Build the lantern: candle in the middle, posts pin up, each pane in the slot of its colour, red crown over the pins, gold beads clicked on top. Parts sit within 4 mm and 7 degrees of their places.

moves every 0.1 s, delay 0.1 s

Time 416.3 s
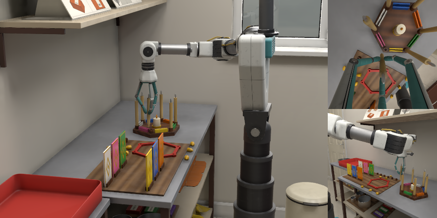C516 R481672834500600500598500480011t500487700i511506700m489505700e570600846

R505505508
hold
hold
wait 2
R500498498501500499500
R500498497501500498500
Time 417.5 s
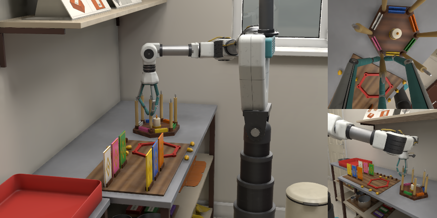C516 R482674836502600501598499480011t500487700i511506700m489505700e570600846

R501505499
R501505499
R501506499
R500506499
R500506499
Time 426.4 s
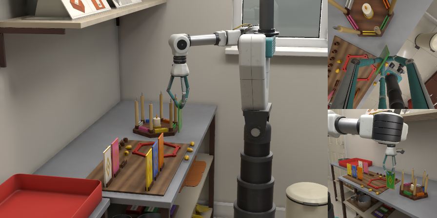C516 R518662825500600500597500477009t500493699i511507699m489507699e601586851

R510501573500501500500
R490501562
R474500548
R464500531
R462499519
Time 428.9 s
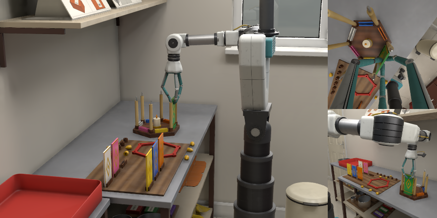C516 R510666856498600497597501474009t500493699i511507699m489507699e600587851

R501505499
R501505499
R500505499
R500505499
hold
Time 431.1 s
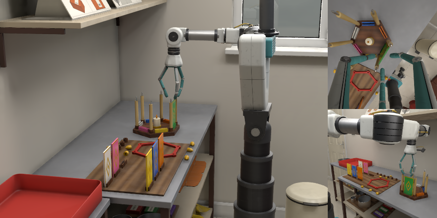C516 R509656853498600498597501474054t500468699i530517699m470517699e600586851

R493477433500499499500
R492489423
R490499417501499499500
R490504415
R490507415500499500500
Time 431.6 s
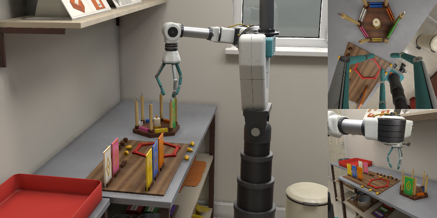C516 R506650822499600499597501475056t500466699i530518699m470518699e590588851

R491508415
R491508415500499500500e449519490
R491508415500499499500e443519486
R491508415
R491508415
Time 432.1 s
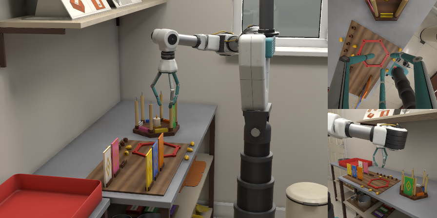C516 R501653788499600499597501476056t500466699i530518699m470518699e567596846

R491508415500499500500
R491508415e433510465
R491508415500499500500e433504460
R491509416e435494458
R492511419500499500500e439497453
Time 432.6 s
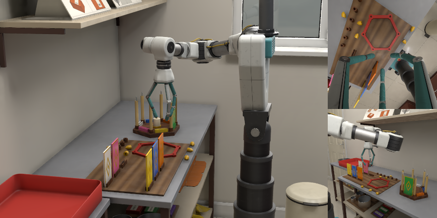C516 R497657754500600500597500477056t500466699i530518699m470518699e538601831

R493513424e447502452
R495516439500499500500
R496516456
R498513476
R500507489
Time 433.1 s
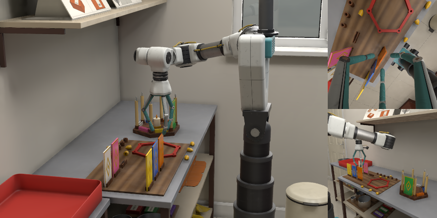C516 R495663731500600500598500478056t500466699i530518699m470518699e522603814

hold
hold
hold
hold
R500508498t500502500i498499500m502498500
R499516498t500504500i496498500m504497500
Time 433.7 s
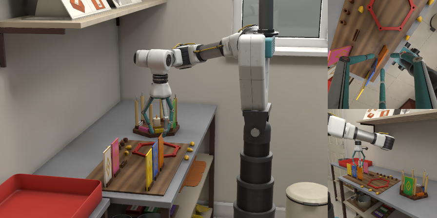C516 R495664730500600500598500478056t500466699i530518699m470518699e522603814

R499523498i496498500
R500522499t500504500i496497500m504498500
R500515499t500504500i496497500m504498500
Rt500504500i496498500m504498500
Rt500511497i486492496m514492496
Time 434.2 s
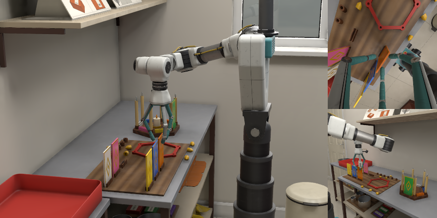C516 R494672730500600500598500478042t500473699i524514699m476514699e523607814

Rt500501500i499499500m501499500
Rt500508498i489494497m511494497
R501499499t500495502i506504502m494504502
hold
Rt500504502i497498502m503498502
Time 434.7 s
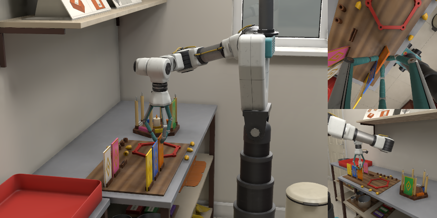C516 R494672730500600500598500478028t500478698i517510698m483510698e523607814

Rt500514501
Rt500516500
Rt500510500
hold
Rt500505499
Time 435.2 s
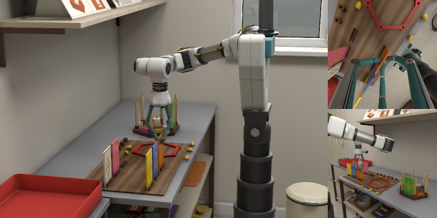C516 R494672730500600500598500478011t500492700i512507699m488507699e523607814

Rt500506498i499498500m501498500
Rt500507498i499497501m501497501
Rt500507497i499495500m501496500
Rt500507497i499494500m501495500
Ri499493499m501494499
hold
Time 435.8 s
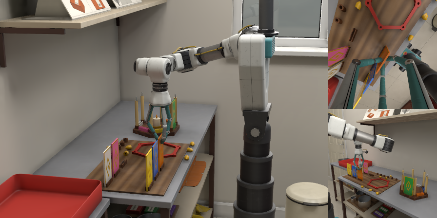C516 R494672730500600500598500478010t500493700i512507700m489507700e523607814

hold
R501487499
R502474500
R504463507500499500500
R507460517500497500500
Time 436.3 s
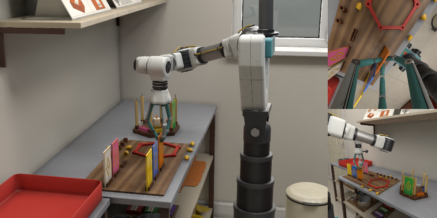C516 R494669730500600500598500478010t500493700i512506700m488507700e522606814

R511465537500493500500
R515472555500490500500
R519483570501487500500
R522492578501486499500
R523499581501485499500
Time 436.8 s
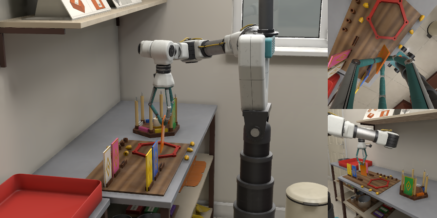C516 R499656749499600500599501490010t500493700i512506700m488507700e538597832

R523502582500485499500
R523503583500485500500
R523503583501485500500
R523503582501485500500
R523503582501484500500
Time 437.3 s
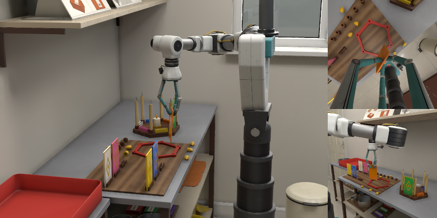C516 R508657780500600499600500509010t500493700i512506700m488507700e566593846

R522503582501485500500
R522503583501485500500
R522503583501485500500
R523503583501484500500
R523503583501484500500
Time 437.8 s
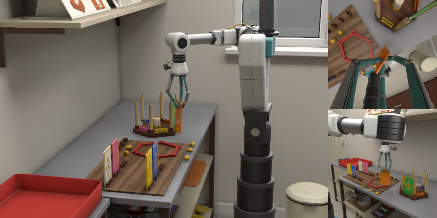C516 R516659814500600500596500529010t500493700i512506700m488507700e597585851

R523503583501484500500
R522503583501484500500
R520503583501484500500
R514503584501484500500
R507503584501484500500
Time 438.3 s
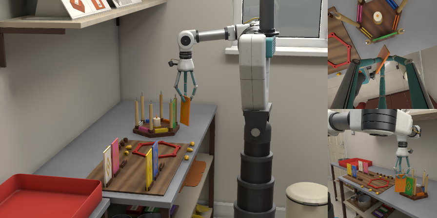C516 R525661848500600500587500549010t500493700i512506700m488507700e614578849

R494503581501484500500
R482503574501485500500
R473502557501487500500e459515506
R467501537501489501500e456513505
R461500511501492501500e458510503
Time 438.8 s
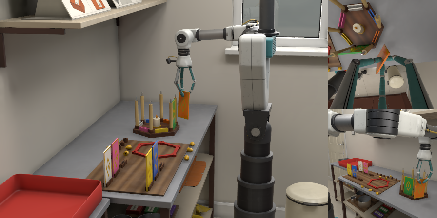C516 R523663880500600499575500566010t500493700i512506700m488507700e607582850

R457498489
R459499475
R465498471502499500500
R478498478501499500500
R489498487
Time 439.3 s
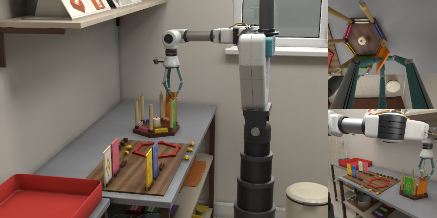C516 R505663878500600500570500572010t500493700i512506700m488507700e591585851

hold
hold
hold
hold
R501498498502501498500
R500498498504502495500
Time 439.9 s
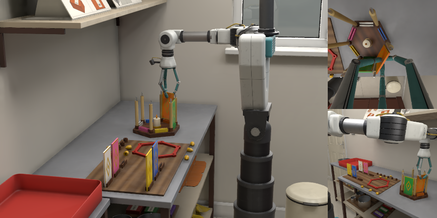C516 R504663876500600500569500572010t500493700i512506700m488507700e590586851

R500499498505502495500
hold
R501501498
R501502498
R500504498
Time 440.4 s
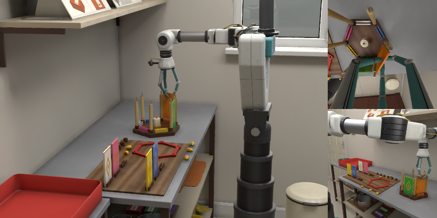C516 R504664876505600505571493570010t500493700i512506700m488507700e587586851

R500505499
R501506499
R501506499
R501506498
R500505498
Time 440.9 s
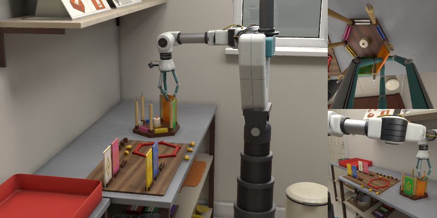C516 R504667876505600505571493570010t500493700i512506700m488507700e587586851

R501505498
R501505499
hold
hold
hold
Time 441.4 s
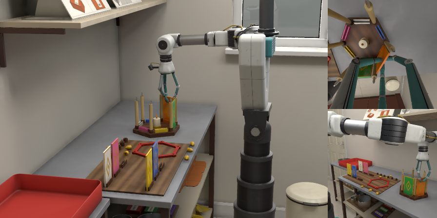C516 R504669876505600505571493571009t500493700i512506700m488507700e587587851

hold
Rt500501500i500500499m500500499
Rt500501500i499500500m500500501
R500497498t500499500i501500500m499500500
Rt500498499i502500500m498500500
R500495498t500498500i503500500m498501500
R501491499t500498500i503501500m497501500
R501480499t500491500i506504500m494503500
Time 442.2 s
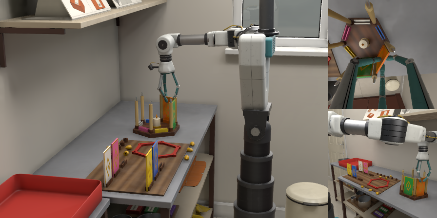C516 R504669876505600505571493571015t500490700i514507700m487508701e587587851

R501468498t500486500i509506499m490505499
R499454494500501500500t500482500i513508499m487507499
R497446488500502500500t500484500i512507499m487507499
R493447475500504501500i507504500m493504500
R488455460500507501500
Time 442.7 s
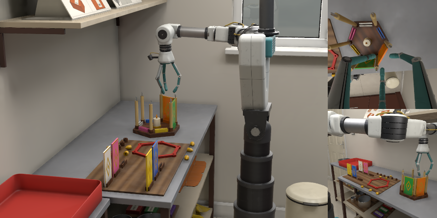C516 R503654875504600505572493570053t500468700i529517699m471516700e587584851

R482470442500510501500
R478483429500513500500e480500498
R475494420499514500500e474502497
R474502417499515501500
R474506416499515501500
